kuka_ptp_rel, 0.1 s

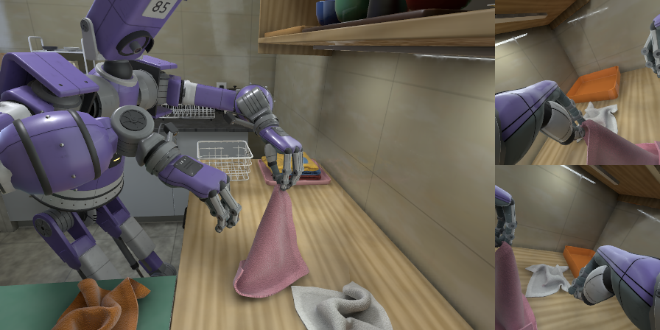R joints 83 78 -55 140 39 -69 81, 480 -234 234, 31 17 -94, 94 -21 27, 0, tips 10 47 122, 22 47 125, 4 63 125, -12 51 122. L joints 105 29 -76 107 48 -59 54, 558 -60 236, 17 -26 -95, -83 48 -28, 0, tips 13 -39 124, 22 -54 126, 4 -51 125, -13 -47 122. Torso joints 427. Base. Camera 646 -657 528, -26 89 -38, 95 30 4

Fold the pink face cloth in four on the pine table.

R: PTP_REL {A1 0.39, A2 -0.07, A3 0.40, A4 -0.49, A5 0.91, A6 0.80, A7 -1.15}
L: PTP_REL {A1 0.17, A2 0.30, A3 0.27, A4 0.90, A5 -0.91, A6 -1.37, A7 1.50}
